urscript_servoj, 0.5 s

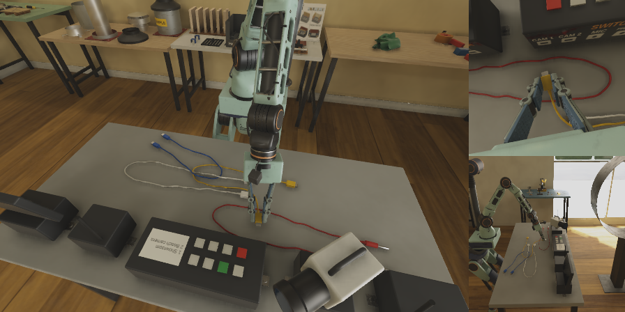R joints -28 30 -14 122 36 9 -27, 520 128 851, 36 7 -93, 16 -99 -2, 20. Torso joints 330. Base. Camera 828 125 1398, -68 -15 -72, -22 98 0
servoj([-0.4848, 0.5213, -0.2483, 2.1315, 0.6212, 0.1535, -0.4650])
rq_move(218)
set_torso([0.330])
set_base([0.000, 0.000, 0.0000])

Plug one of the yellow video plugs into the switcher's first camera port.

servoj([-0.6710, 0.6588, -0.4748, 1.9762, 0.7198, 0.2465, -0.3330])
rq_move(254)
set_base([0.000, 0.000, -0.0001])
